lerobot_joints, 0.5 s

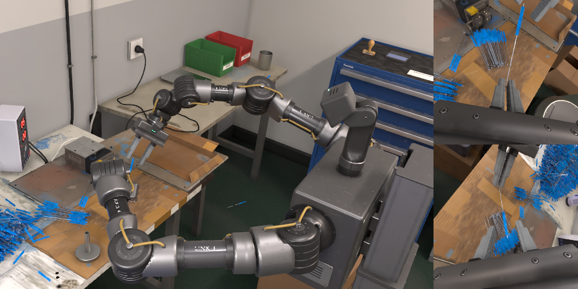R joints 108 -4 -112 46 -44 39 -157, 700 82 152, 15 58 -80, 62 58 53, 38. L joints 80 41 -63 87 -70 4 -108, 650 196 88, 32 -60 -74, -88 -47 0, 6. Torso joints 541. Camera -142 1115 1019, 40 -76 -51, -85 -52 11
{"right_j1.pos": 107.9, "right_j2.pos": -4.0, "right_j3.pos": -111.9, "right_j4.pos": 45.7, "right_j5.pos": -43.9, "right_j6.pos": 39.4, "right_j7.pos": -156.7, "right_grip.pos": 35, "left_j1.pos": 80.2, "left_j2.pos": 41.0, "left_j3.pos": -62.9, "left_j4.pos": 86.9, "left_j5.pos": -69.5, "left_j6.pos": 4.5, "left_j7.pos": -108.1, "left_grip.pos": 5, "t1.pos": 540.5}

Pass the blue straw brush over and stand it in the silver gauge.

{"right_j1.pos": 109.8, "right_j2.pos": 0.2, "right_j3.pos": -104.2, "right_j4.pos": 62.9, "right_j5.pos": -45.8, "right_j6.pos": 29.1, "right_j7.pos": -149.3, "right_grip.pos": 41, "left_j1.pos": 79.5, "left_j2.pos": 43.5, "left_j3.pos": -61.4, "left_j4.pos": 87.9, "left_j5.pos": -68.6, "left_j6.pos": 6.2, "left_j7.pos": -108.5, "left_grip.pos": 0, "t1.pos": 540.5}
